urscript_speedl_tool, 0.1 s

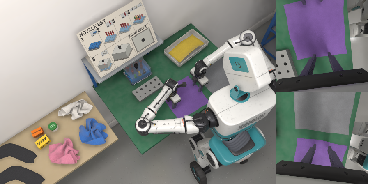R 242 1722 919, 0 100 0, 54 0 -84, 50. L 63 1722 804, 0 100 0, 53 0 -85, 50. Base. Camera 1763, -8 88 46, 100 9 0

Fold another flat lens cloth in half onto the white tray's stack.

speedl(in_tool([0.008, 0.002, 0.045, -0.01, 0.00, 0.09]), a=5) # right
rq_move(154) # right
speedl(in_tool([0.001, -0.019, 0.042, -0.01, 0.00, 0.09]), a=5) # left
rq_move(154) # left
set_base([0.000, 0.000, 0.00])
